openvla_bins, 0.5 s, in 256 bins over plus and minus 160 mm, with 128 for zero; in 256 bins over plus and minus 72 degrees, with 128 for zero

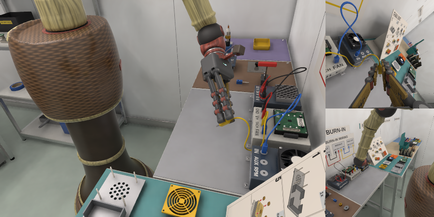R 172 18 621, 7 90 -43, -76 -23 -61, 11. Base. Camera 541, -10 -81 -58

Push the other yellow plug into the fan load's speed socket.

159 174 81 116 145 56 0 128 128 128
